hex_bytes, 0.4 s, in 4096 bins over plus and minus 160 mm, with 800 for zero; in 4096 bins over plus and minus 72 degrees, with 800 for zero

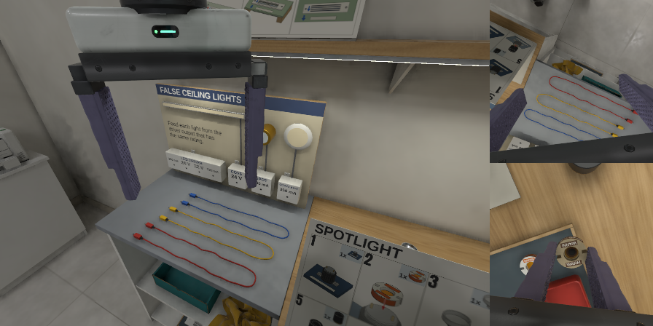R 648 502 192, -1 100 0, 80 1 61, 40. L -62 151 206, 0 100 0, -99 0 -16, 128. Base. Camera 595, 0 52 85, 100 0 0

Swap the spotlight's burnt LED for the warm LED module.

3708AC8457FD806ABDBF1800800800800800800000800800800
